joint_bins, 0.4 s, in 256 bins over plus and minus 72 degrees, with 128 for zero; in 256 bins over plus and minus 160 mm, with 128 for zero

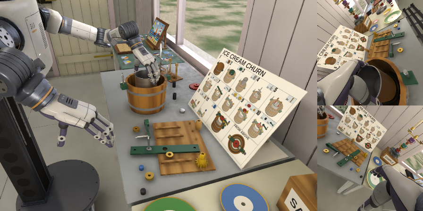R joints 19 141 -57 133 -44 6 159, 325 -467 988, 0 0 -100, 100 0 0, 96, tips 15 -12 123, 21 106 124, 4 106 125, -13 107 122, -28 104 102. L joints 60 27 -61 106 56 -76 14, 530 8 923, 2 5 -100, -60 80 3, 96, tips 15 13 122, 22 -110 123, 4 -104 126, -12 -101 122, -27 -98 105. Torso joints 668. Base. Camera 431 -895 1341, 15 83 -53, 98 -18 0

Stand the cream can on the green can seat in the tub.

128 128 128 128 128 128 128 255 128 128 128 128 128 128 128 128 128 128 128 128 128 128 128 126 128 127 127 126 130 127 232 128 129 127 128 129 128 128 128 128 128 128 128 128 128 128 128 128 128 128
